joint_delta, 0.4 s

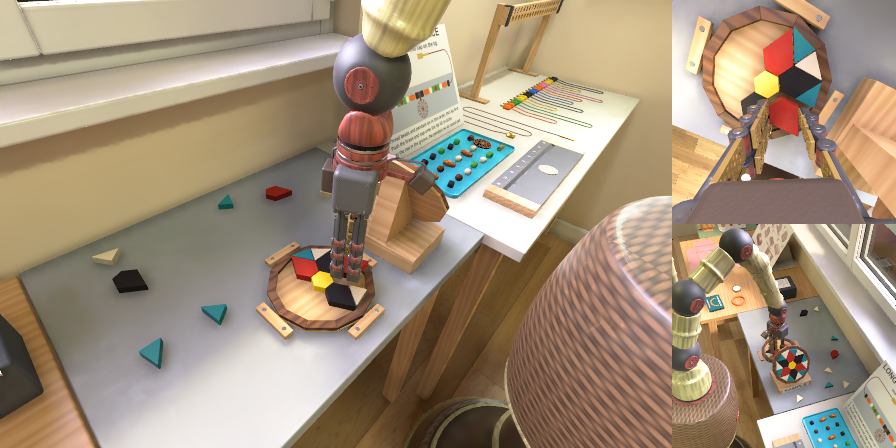R joints -48 17 36 106 1 20 -6, 339 341 816, 0 1 -100, 80 -60 0, 36. Torso joints 223. Camera 7 527 1202, 69 -33 -64, -39 -92 5

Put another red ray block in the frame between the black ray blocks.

R498509504495498494499497
